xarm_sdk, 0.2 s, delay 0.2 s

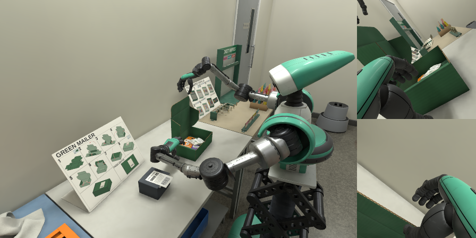R 638 -87 363, 14 0 -99, 99 0 14, 44, tips 15 18 124, 21 77 125, 4 77 126, -12 78 122, -28 80 109. L 546 141 86, -2 -61 -79, 0 79 -61, 77, tips 15 -1 124, 21 -93 125, 4 -93 125, -12 -93 121, -27 -91 109. Base. Camera 54 989 758, 46 -78 -43, -86 -50 -1
right.set_servo_cartesian([638.2, -86.9, 362.6, 172.2, 0.3, 90.0])
right.set_gripper_position(392)
right.move_thumb(14.9, 17.7, 123.8)
right.move_index(21.2, 76.5, 125.0)
right.move_middle(4.2, 77.4, 125.6)
right.move_ring(-12.3, 78.2, 121.9)
right.move_little(-27.9, 80.5, 109.5)
left.set_servo_cartesian([545.7, 140.6, 86.1, -142.5, -0.7, 179.3])
left.set_gripper_position(678)
left.move_thumb(14.9, -1.1, 124.3)
left.move_index(20.9, -92.8, 125.4)
left.move_middle(3.9, -92.5, 125.3)
left.move_ring(-12.2, -93.4, 121.2)
left.move_little(-26.7, -90.9, 108.5)
base.move(0.0, 0.0, 0.0)

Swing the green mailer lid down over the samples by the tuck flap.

right.set_servo_cartesian([695.5, 1.6, 338.9, 171.4, 0.2, 89.2])
right.set_gripper_position(414)
right.move_thumb(14.9, 15.7, 123.9)
right.move_index(21.2, 77.5, 125.0)
right.move_middle(4.2, 77.7, 125.8)
right.move_ring(-12.3, 78.0, 121.8)
right.move_little(-27.8, 80.3, 109.5)
left.set_servo_cartesian([546.1, 126.7, 62.8, -142.7, -0.4, 178.6])
left.set_gripper_position(676)
left.move_thumb(14.6, -1.1, 124.4)
left.move_index(20.9, -92.4, 125.0)
left.move_middle(4.0, -92.7, 125.3)
left.move_ring(-12.2, -94.0, 121.3)
left.move_little(-27.4, -94.3, 106.9)
base.move(-0.1, 0.0, 0.0)
